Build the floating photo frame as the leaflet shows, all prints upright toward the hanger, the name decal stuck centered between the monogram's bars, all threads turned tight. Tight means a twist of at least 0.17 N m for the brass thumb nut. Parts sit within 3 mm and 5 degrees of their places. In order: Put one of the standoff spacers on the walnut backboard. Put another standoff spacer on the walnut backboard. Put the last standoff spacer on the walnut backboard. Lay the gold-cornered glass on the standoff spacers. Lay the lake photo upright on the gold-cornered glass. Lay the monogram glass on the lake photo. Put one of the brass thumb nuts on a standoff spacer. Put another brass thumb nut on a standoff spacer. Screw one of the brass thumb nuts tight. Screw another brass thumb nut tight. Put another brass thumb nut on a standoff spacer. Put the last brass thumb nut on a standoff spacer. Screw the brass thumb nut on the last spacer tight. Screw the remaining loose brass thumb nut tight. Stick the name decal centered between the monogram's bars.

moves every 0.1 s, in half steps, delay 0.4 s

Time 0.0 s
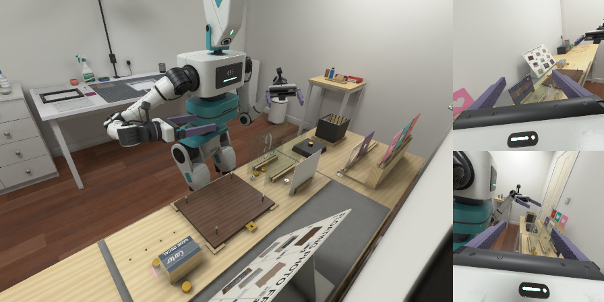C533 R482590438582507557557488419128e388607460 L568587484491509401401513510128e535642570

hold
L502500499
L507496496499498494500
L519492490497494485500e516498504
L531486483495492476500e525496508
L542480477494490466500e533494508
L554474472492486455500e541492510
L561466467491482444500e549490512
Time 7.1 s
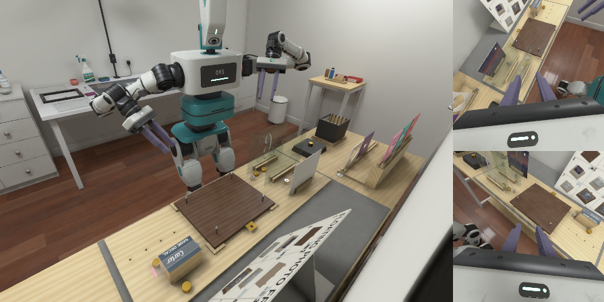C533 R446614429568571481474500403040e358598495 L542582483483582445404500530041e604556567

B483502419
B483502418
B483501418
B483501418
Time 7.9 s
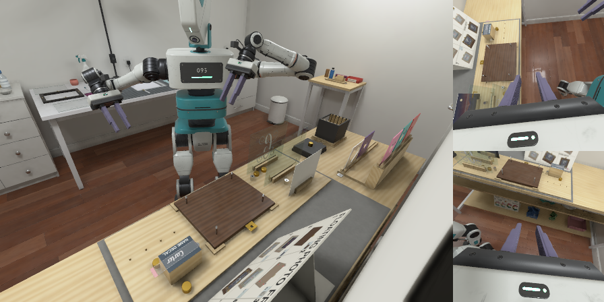C533 R388614467552571452432500427040e341598567 L498582471460582460429500571041e592556516

B486501432
B487501436
B487501441
B488501447
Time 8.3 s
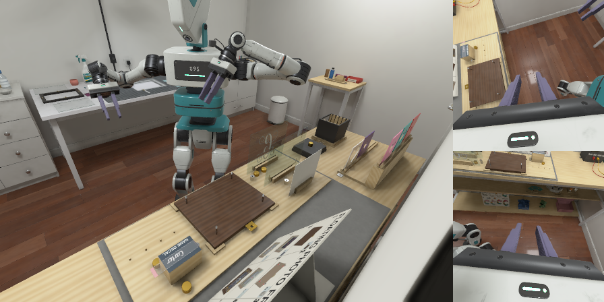C533 R367614496539571441416500445040e346598604 L475582473451582471448500586041e577556495

L502498500 B490500453
R500500498 B492500459
R500500498 B493500466
B494500473
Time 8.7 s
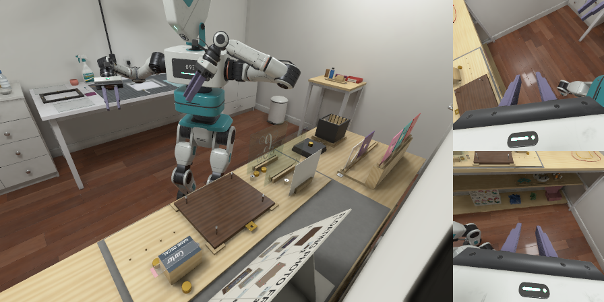C533 R356614523526571434407500463040e356598633 L457582479446582481466500594041e562556480

R502500499 B496500481
R500500498 B498500488
L502502499
R500500498 B507500505
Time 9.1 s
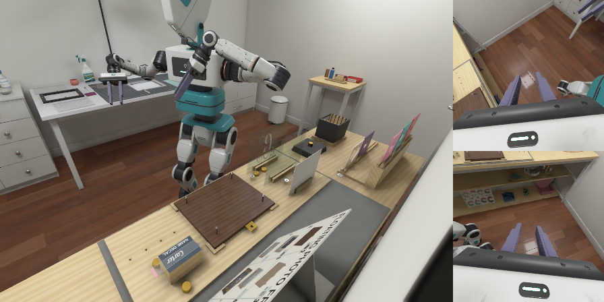C533 R352614542518571431403500475040e366598651 L446582485444582488479500598041e550556472

L500500500 B519501516
B532501527
R498502493 L499502494 B544501536
B553502543
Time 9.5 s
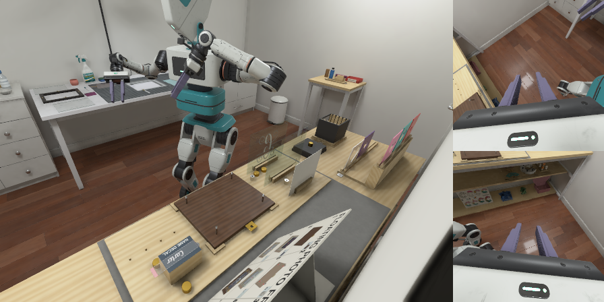C533 R351614547515571431402500479040e369598656 L443582487444582490483500598041e546556470

B558503548
B561503551
B561503551
B557502547
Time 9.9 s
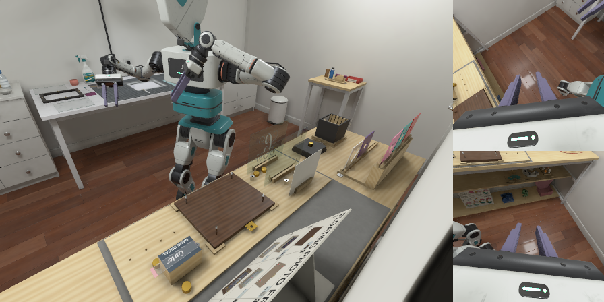C533 R348613527520571432404500472040e358598637 L445582474444582486475500597041e549556465

B550502542
B541502535
B530501525
B517500514
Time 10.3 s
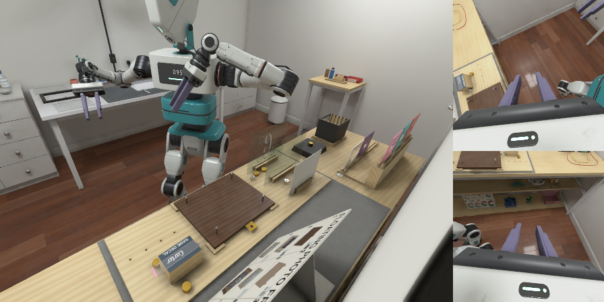C533 R347614484530571436410500457040e340598594 L451582447447582477461500592041e555556454

R499500506 L497498503 B506500507
B501500508
B502500517
R500500498 B505500528
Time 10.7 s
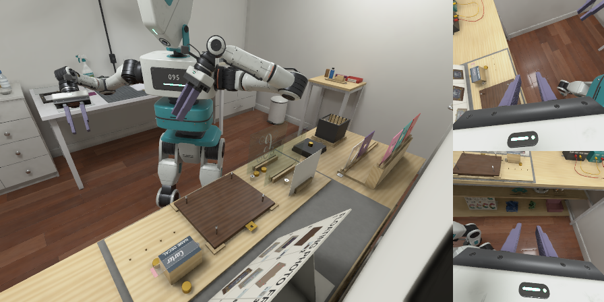C533 R351614454537571440415500448040e331598563 L458582428450582472451500587041e561556447

R501500496 L502502499 B508500539
B510500548
R502500499 B511500556
B511501563
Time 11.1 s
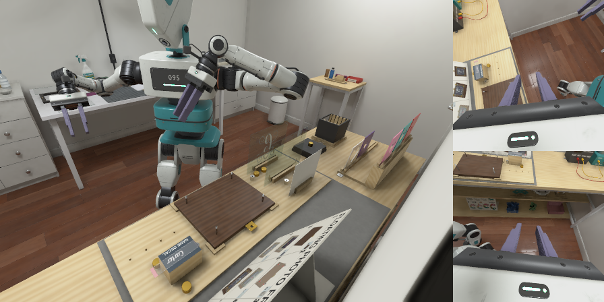C533 R353614450539571441417500445040e330598558 L461582427451582470448500585041e563556449

L502500500500498500500 B512501568
L502500500 B514501573
B514501576
R500500498 B514501578
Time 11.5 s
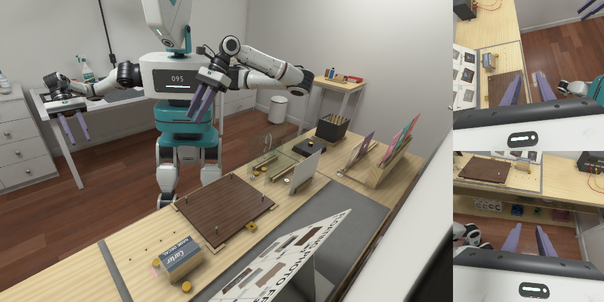C533 R364614432547571447425500434040e326598536 L474582426456582464437500577041e572556462

B514501578
R500498500500500500500 B514501577
B514501575
B513501571
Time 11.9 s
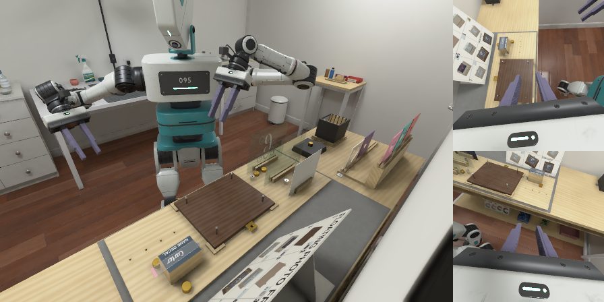C533 R386614410557571459442500419040e326598502 L495582428465582454421500561041e583556485

B512501565
B510500558
B509500550
R498500501 B508500541
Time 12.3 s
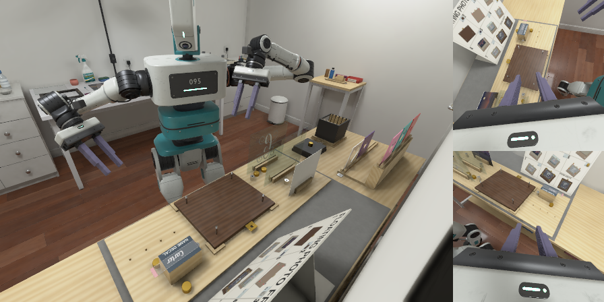C533 R415614392565571474463500407040e335598467 L516582435477582447408500540041e588556511

B506500532
R498500500 B504500522
L498500500 B502500512
R498500500 L499500498500502500500
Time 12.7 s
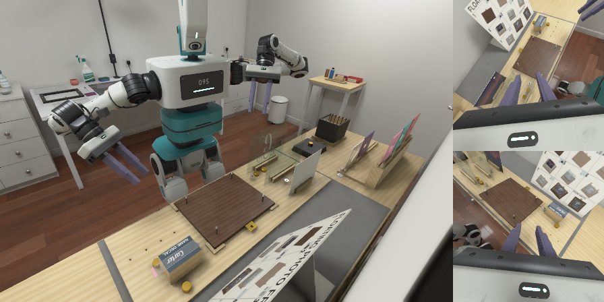C533 R439614383569571486480500402040e346597442 L531582443487582444403500523041e588556531

hold
hold
hold
hold
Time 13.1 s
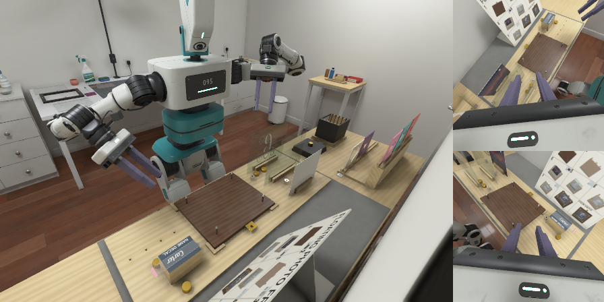C533 R449614380570571491487500401040e353598433 L537582447491582443401500516041e587556539

R519506509495492495500
R541512518490482489495
R569520529481470483500
R590528538475460477492
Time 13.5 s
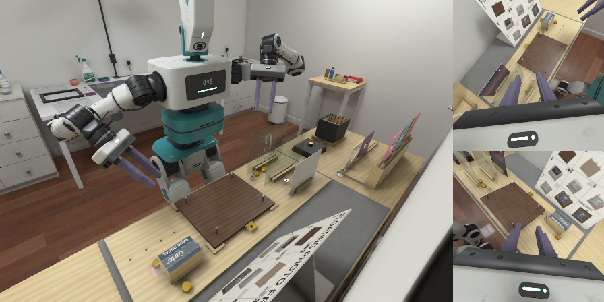C533 R449614380570571491487500401040e352598433 L536582447490582443401500517041e587557539

R598530546474458479500e513508470
R599532551479460483500
R596534554488466491500
R590532554492474498500
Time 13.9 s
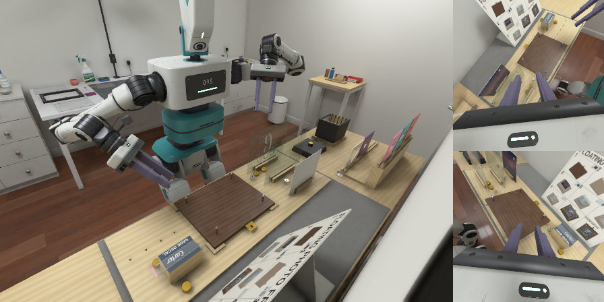C533 R460617385578563497504490401032e354600433 L536582447490582443401500517041e587556539

R569526547497484503500
R548520538501492504500
R540516532502494507500
R536518529504496507500e537486449
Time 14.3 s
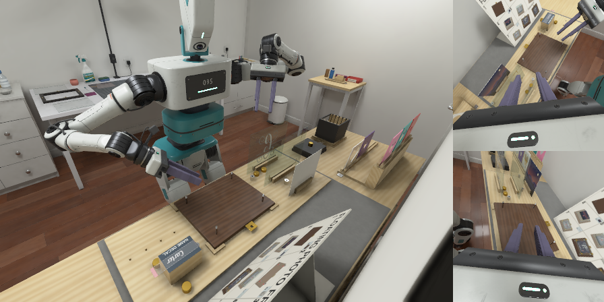C533 R482625397582556512530476407032e358599422 L536582447491582443401500517041e587557539

R542522533506496510500e554556474
R554524542505494512500e579608486
R561524547505492514500
R569530556506492516500
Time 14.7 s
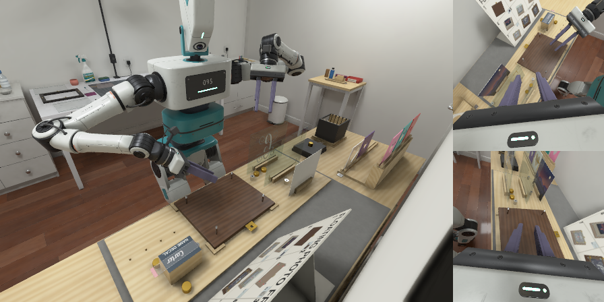C533 R493629405578559518537478410032e364589405 L536582447491582443401500517041e587556539

R578534562508492518500
R581534565508490518500
R579532564506490518500
R562526550505492515500
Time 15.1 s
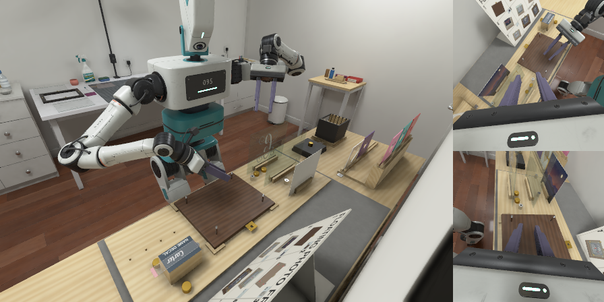C533 R505635415572565525543486411032e380607400 L536582447491582443401500517041e587556539

R541518535503496511500
R519510517
hold
R500498500
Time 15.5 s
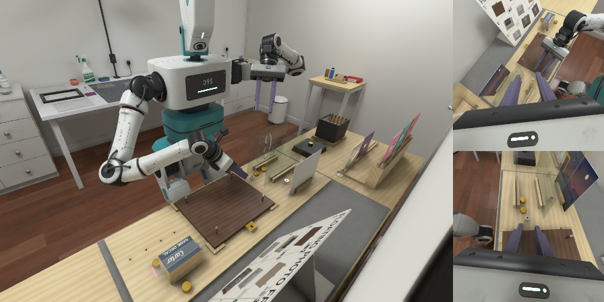C533 R522642429560573533551497414032e409620398 L537582447491582443401500517041e587556539

hold
R502500500
R508508502500498500500
R517518506
R522526511
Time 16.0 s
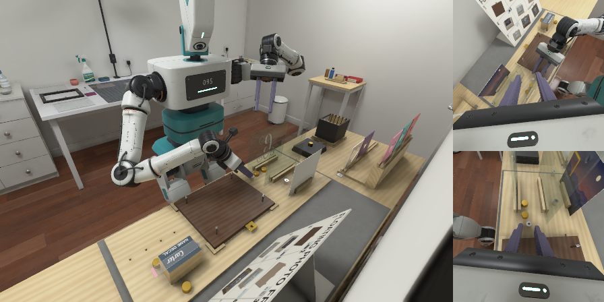C533 R526644432557575534552500414032e419622399 L536582447490582443401500517041e587556539

R523530514
R521530513
R520526513
R512516509
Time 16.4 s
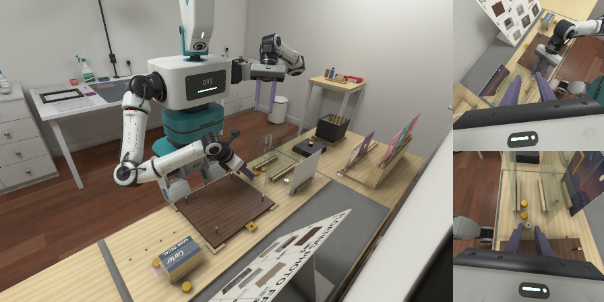C533 R528647433557575535553500415032e420623399 L537582447490582443401500517041e587556539

hold
hold
R500498500500500498468
hold
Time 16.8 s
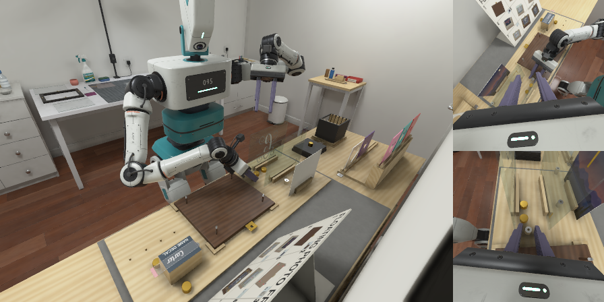C533 R533653436557575535553500415032e424625402 L537582447490582443401500517041e587556539

R500500500
hold
hold
hold
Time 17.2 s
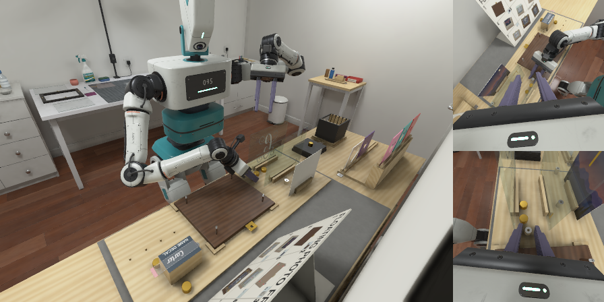C533 R533653436557574535553500415032e424626402 L537582447490582443401500517041e587556539

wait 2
R493482496
R483464492
R466450488
R444442484e463482481
R427440487
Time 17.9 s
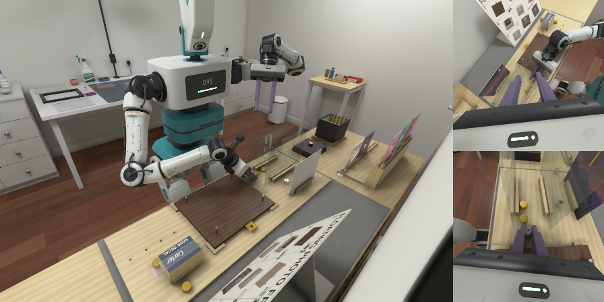C533 R533653436557574535553500415017e424626403 L537582447490582443401500517041e587556539

R419446493501500502500
R433460498
R455474499
R477486501
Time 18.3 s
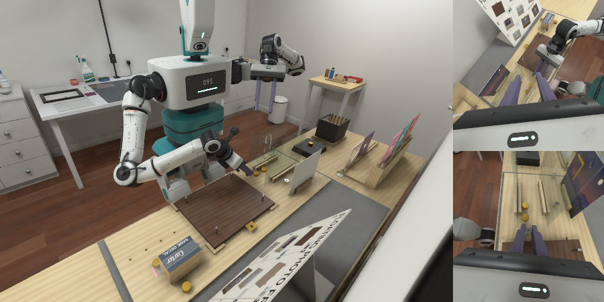C533 R526642433558574535552499415017e419622399 L537582447490582443401500517041e587557539

hold
hold
hold
R500516498
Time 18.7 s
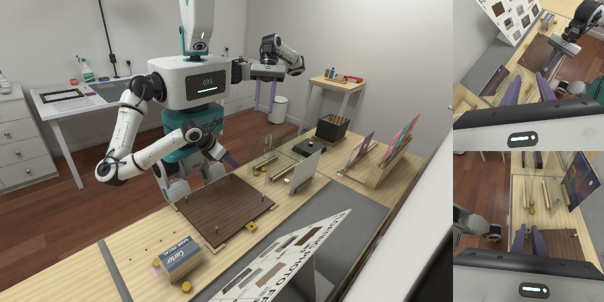C533 R512633432557574535552500415017e407617396 L536582447490582443401500517041e587557539

R500530498
R500534498
R500528498
R500522500
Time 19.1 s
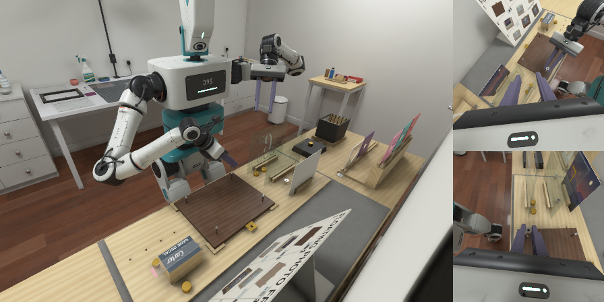C533 R511633432557574535552500415017e407617395 L537582447490582443401500517041e587557539

R500516500498500500500
R500510500
hold
hold
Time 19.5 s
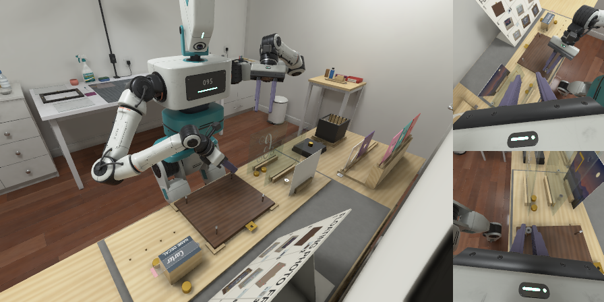C533 R511639432557574535552500415017e404618397 L537582447490582443401500517041e587557539

hold
R500512500
R500528500
R500534500
R500532500500500500517
